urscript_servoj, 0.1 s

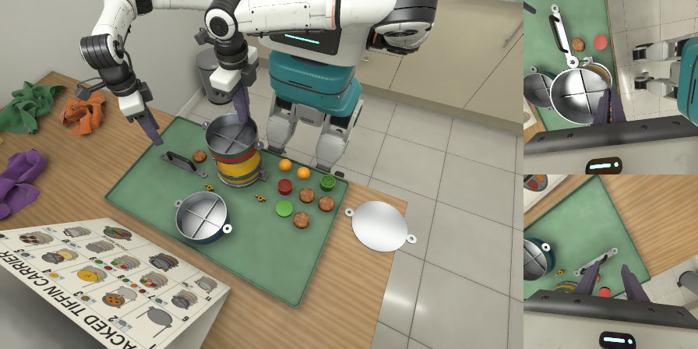R joints 111 46 -103 84 -76 94 -104, 518 -287 122, 0 0 -100, -63 -78 0, 52. L joints 127 1 -105 85 -52 82 -14, 387 -57 170, 0 0 -100, -100 0 0, 3. Torso joints 304. Base. Camera 782 253 679, -42 -30 -85, -47 88 -7
servoj([1.9310, 0.8033, -1.7922, 1.4621, -1.3284, 1.6363, -1.8219]) # right
rq_move(152) # right
servoj([2.2093, 0.0226, -1.8304, 1.4903, -0.9037, 1.4304, -0.2375]) # left
rq_move(248) # left
set_torso([0.304])
set_base([0.000, 0.000, 0.0000])

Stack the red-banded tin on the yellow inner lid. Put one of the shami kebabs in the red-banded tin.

servoj([2.1654, 0.0204, -1.8645, 1.5413, -0.9510, 1.3606, -0.2075]) # left
rq_move(254) # left
set_base([0.000, 0.000, 0.0001])
